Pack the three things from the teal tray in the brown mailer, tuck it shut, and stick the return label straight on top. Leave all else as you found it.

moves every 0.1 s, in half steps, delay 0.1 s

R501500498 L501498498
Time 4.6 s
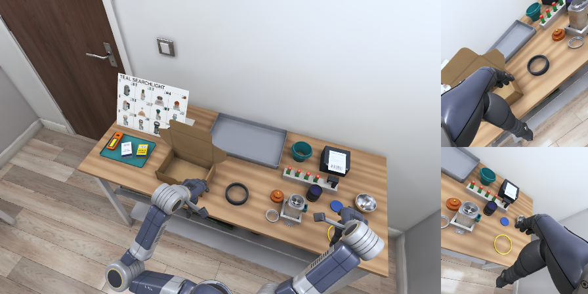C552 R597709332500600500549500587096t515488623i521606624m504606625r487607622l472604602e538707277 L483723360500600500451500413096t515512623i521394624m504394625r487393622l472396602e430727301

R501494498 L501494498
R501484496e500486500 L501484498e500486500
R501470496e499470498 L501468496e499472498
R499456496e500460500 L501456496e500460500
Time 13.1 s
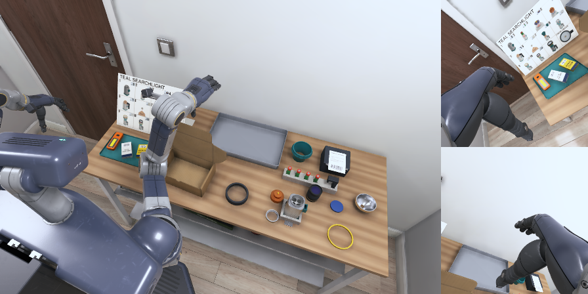C552 R486653420517587547540451577096t515488623i521606624m504606625r487607622l472604602e448693378 L342693431500600500461500408096t515512623i521394624m504394625r487393622l472396602e296697366

R528476488514496477500e609524496
R521482488511496480500e615524488
R520492490508496483500e614520478
R519500493506496486500e612518468
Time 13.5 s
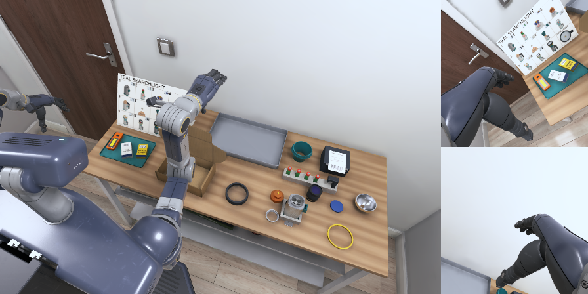C552 R493646419530577556528437572096t515488623i521606624m504606625r487607622l472604602e472698378 L342693431500600500461500408096t515512623i521394624m504394625r487393622l472396602e296697366

R519510493504496491500e608516461
R519522495e607514451
R519534495498498501500e603512440
R521548494493498504500e595510432
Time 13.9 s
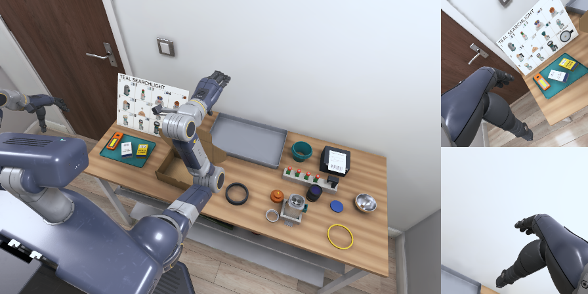C552 R497649418535573559522433571096t515488623i521606624m504606625r487607622l472604602e496702370 L342693431500600500461500408096t515512623i521394624m504394625r487393622l472396602e296697366

R523560492490500509500e587510426
R523572487487500512500e578510422
R526580482483502515500e568510418
R527586478481504520500e560506417
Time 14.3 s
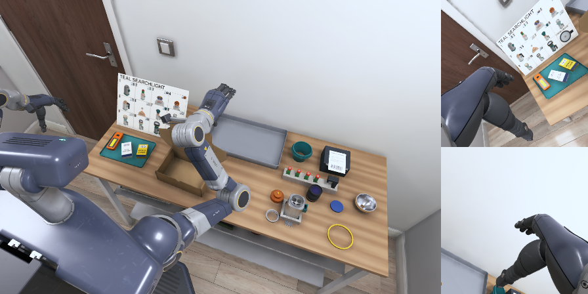C552 R501662417531579553525439576096t515488623i521606624m504606625r487607622l472604602e516704354 L342693431500600500461500408096t515512623i521394624m504394625r487393622l472396602e296697366

R525590472479504522500e549506416
R523590464478506525500e543506415
R522588459478508527500e535504417
R519586457478510527500e528504422
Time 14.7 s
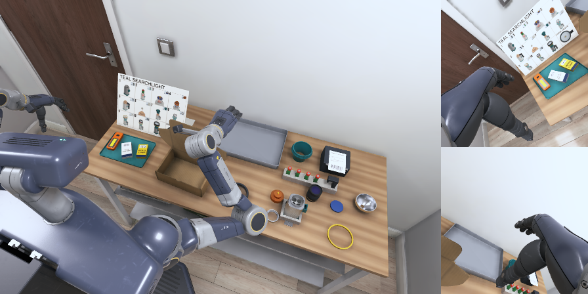C552 R506682411519590539536457583096t515488623i521606624m504606625r487607622l472604602e527705335 L342693431500600500461500408096t515512623i521394624m504394625r487393622l472396602e296697366

R517580456480512526500e521504426 L501498498
R512574455480512526500e516502431
R508566454482512526500e510502439
R505556457484512525500e507502444
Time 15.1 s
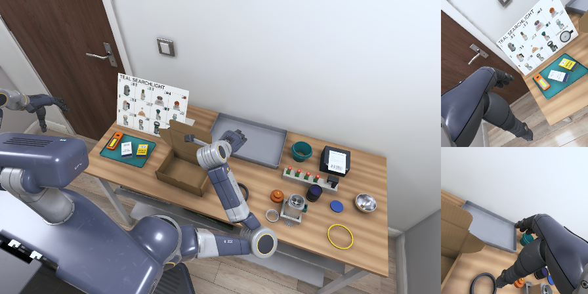C552 R509701401503597523550479584096t515488623i521606624m504606625r487607622l472604602e532706319 L342693431500600500461500408096t515512623i521394624m504394625r487393622l472396602e296697366

R503548460488512522500e503502451
R500540465488510518500e501502460
R500532471490508515500e500498471
R500524477493508512500e499500475
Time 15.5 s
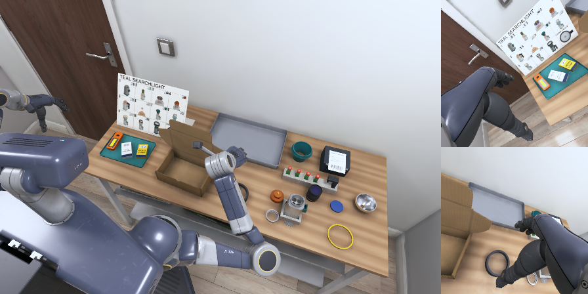C552 R509712392488598513559496580096t515488623i521606624m504606625r487607622l472604602e533707308 L342693431500600500461500408096t515512623i521394624m504394625r487393622l472396602e296696366

R499518484496506507500e499500484
R499508490497502505500e500500492
R498502494
hold
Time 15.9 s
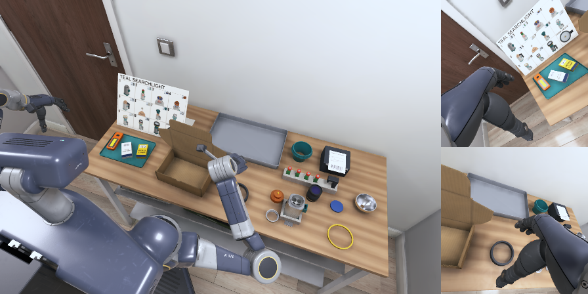C552 R509717389482598510563504578096t515488623i521606624m504606625r487607622l472604602e533707303 L342693431500600500461500408096t515512623i521394624m504394625r487393622l472396602e296697366

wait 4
R501498496
hold
hold
hold
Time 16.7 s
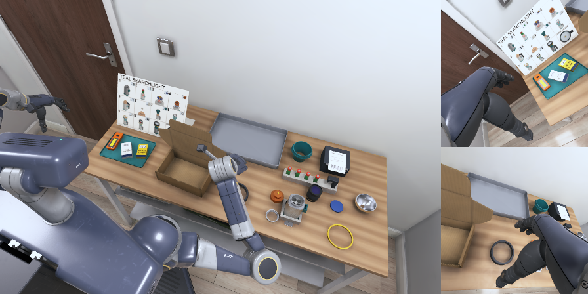C552 R509716388481598510563504578096t515488623i521606624m504606625r487607622l472604602e533707303 L342693431500600500461500408096t515512623i521394624m504394625r487393622l472396602e296696366

L510522512500516500500t500492501i500508501m500508500r500508500l500506503
L518544526500532500500t500489501i500512501m500512500r500512500l500509505
L522554533500538500500t500488501i500513501m500512500r500512500
L521554531500538500500t500489500i500510500m500511500r500511500l501506503
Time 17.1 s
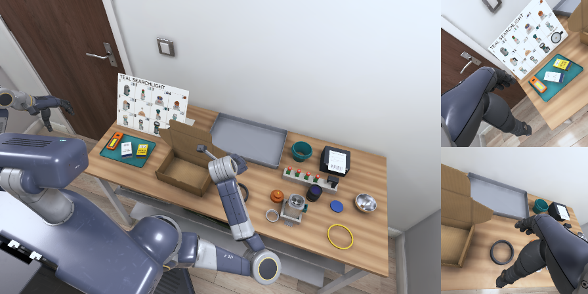C552 R509716388481598510563504578096t515488623i521606624m504606625r487607622l472604602e533707303 L344699435500600500448500415084t515503624i521404625m504403625r488403622l472402606e297700368

L521552531502536499500t500492501i500503500m500502500r500506500l501505502
L521552529502536499500t500497500i500501500m500502500r500502500l500501500e518524520
L521552529500538500500t500494500i500502500m500502500r500502500l500503501
L521552531500538500500t500484499i500509500m500506500
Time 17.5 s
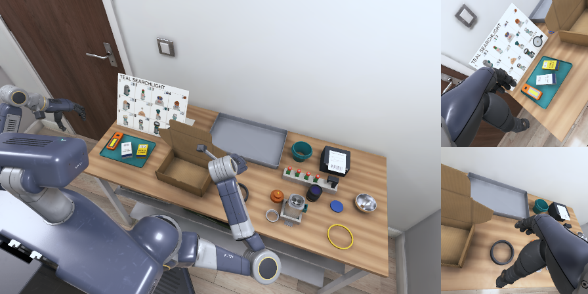C552 R509716388481598510562504578096t515488623i521606624m504606625r487607622l472604602e533707303 L349711442500600499426500433070t515495625i521410626m504409625r488410622l472407608e302708373

L521552531502536499500t500499500i500501500m500501500
L521552531502536499500t500505500i500499500m500501500
L521552531502538499500
L521552531500538500500
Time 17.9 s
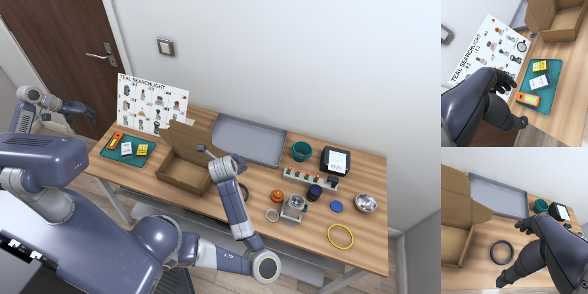C552 R509716388481598510563504578096t515488623i521606624m504606625r487607622l472604602e533707303 L354723450500600500410500457064t515492625i521413626m504412625r488412622l472409609e306711379

L521552529500538500500e523498537
L521552529502536501500e524494539
L521552531502536501500
L521552531500538500500
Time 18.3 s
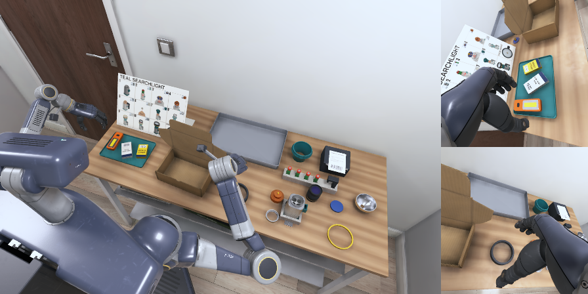C552 R509716388481598510563504578096t515488623i521606624m504606625r487607622l472604602e533707303 L358735457500600500401500484067t515494625i521412626m504412625r488412622l472409609e312712387

L521550531500538500500
L521550531502536499500
L518554528502534499500
L517560522502528499500
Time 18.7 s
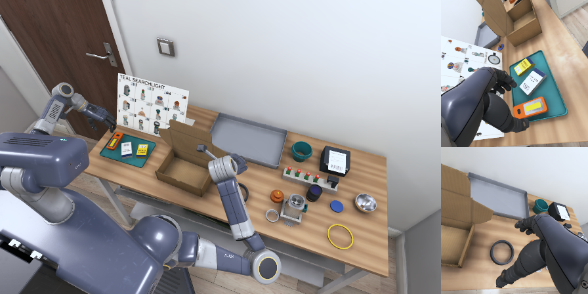C552 R509716388481598510563504578096t515488623i521606624m504606625r487607622l472604602e533707303 L363747464500600499401500512067t515494625i521412626m504412625r488412622l472409609e320710398

L511570516502520501500
L507572509501512502500e529506515
L502544501
L499512498
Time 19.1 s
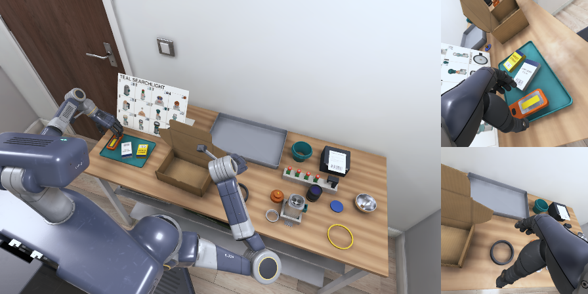C552 R509716388481598510563504578096t515488623i521606624m504606625r487607622l472604602e533707303 L365762468500600499403500525067t515494625i521412626m504412625r488412622l472409609e328711404

L499498498502500499500
L499498498
hold
hold
hold
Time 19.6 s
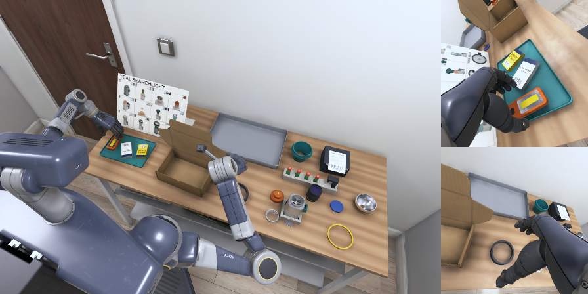C552 R509716388481598510563504578096t515488623i521606624m504606625r487607622l472604602e533707303 L365762468500600500403500525067t515494625i521412626m504412625r488412622l472409609e329711404

L499496496
hold
hold
L501498498
hold
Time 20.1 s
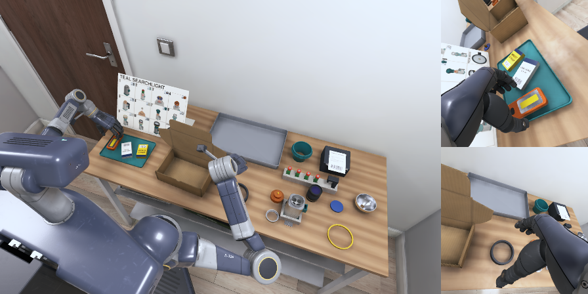C552 R509716388481598510562504578096t515488623i521606624m504606625r487607622l472604602e533707303 L365762468500600500403500525067t515494625i521412626m504412625r488412622l472409609e328711403

hold
L508518506502500506500t500496500i500504500m500505500r500505500l500507501
L514538513503500510500
L513540511502500508500i500504500m500505500r500505500
L507534504502498506500t500496500i500504500m500505500r500505500l500504500
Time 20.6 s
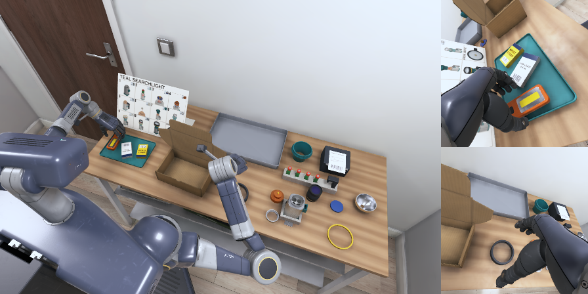C552 R509716388481598510563504578096t515488623i521606624m504606625r487607622l472604602e533707303 L367767470496600501403496525060t515491625i521416626m504416625r488416622l473416610e331711405

L502526501t500496500i500504500m500505500r500505500
L499518498502500499500i500505500m500505500r500505500l500503500
L499508498t500496500i500505500m500505500r500505500l500503500
L499504498t500496500i500505500m500505500r500505500l500503500
